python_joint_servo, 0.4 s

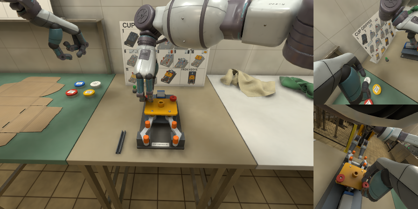R joints 141 15 -104 72 141 -99 -111, 723 42 93, 0 -1 -100, -98 22 -1, 16, tips 21 40 153, 34 76 154, 9 77 154. L joints -21 121 67 92 106 -58 1, 823 337 194, 0 0 -100, -87 50 0, 8, tips 24 -38 133, 26 -78 136, 8 -54 93. Torso joints 275. Base. Camera 266 2 389, 80 2 -60, 2 -100 0
right.servo_j([2.466, 0.258, -1.819, 1.259, 2.455, -1.733, -1.936])
right.gripper.move(0.016)
right.move_thumb(0.021, 0.040, 0.153)
right.move_index(0.034, 0.076, 0.154)
right.move_middle(0.009, 0.077, 0.154)
left.servo_j([-0.363, 2.109, 1.166, 1.611, 1.848, -1.011, 0.011])
left.gripper.move(0.008)
left.move_thumb(0.024, -0.038, 0.133)
left.move_index(0.026, -0.078, 0.136)
left.move_middle(0.008, -0.054, 0.093)
torso.move(0.275)
base.move(0.000, 0.000, 0.000)

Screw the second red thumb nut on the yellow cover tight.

right.servo_j([2.539, 0.465, -1.901, 1.514, 2.501, -1.151, -1.250])
right.gripper.move(0.001)
right.move_thumb(0.023, 0.059, 0.147)
right.move_index(0.033, 0.066, 0.151)
right.move_middle(0.008, 0.068, 0.150)
left.servo_j([-0.369, 2.109, 1.164, 1.609, 1.848, -1.007, 0.009])
left.gripper.move(0.007)
left.move_thumb(0.024, -0.038, 0.134)
left.move_index(0.026, -0.078, 0.135)
torso.move(0.278)
